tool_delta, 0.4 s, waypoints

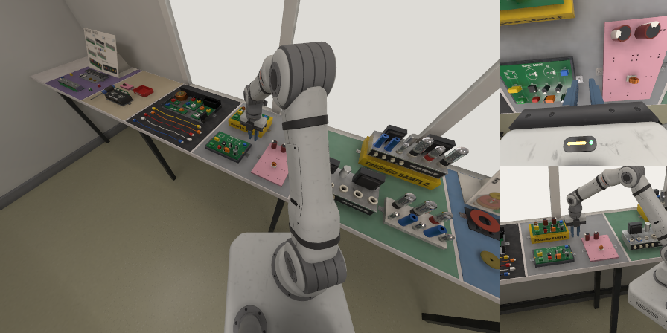R 15 571 613, 0 100 1, 88 0 -48, 20. Base. Head 0 53. Camera 682, 0 80 60, 100 0 0

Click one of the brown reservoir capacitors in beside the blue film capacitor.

R577639526499500501519
